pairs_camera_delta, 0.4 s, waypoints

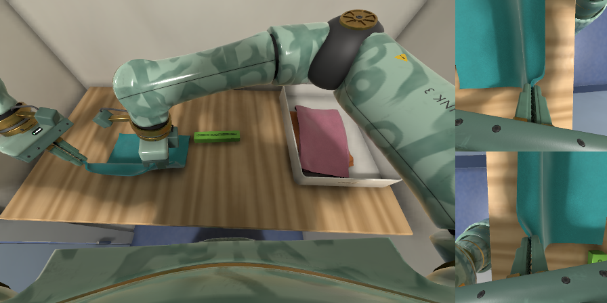R -167 28 410, -19 59 78, -22 -80 55, 4. L -383 20 415, 20 60 77, -30 79 -54, 4. Base. Camera 483, 0 -50 -87

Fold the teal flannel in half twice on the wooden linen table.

R: position x=+3 y=-38 z=+10 rotation rx=-6.7 ry=+7.8 rz=+11.6 grip=-4 | L: position x=+0 y=-39 z=+10 rotation rx=-7.4 ry=-8.8 rz=-10.7 grip=+2 | base forward=+0 left=+0 turn_left=+0.1
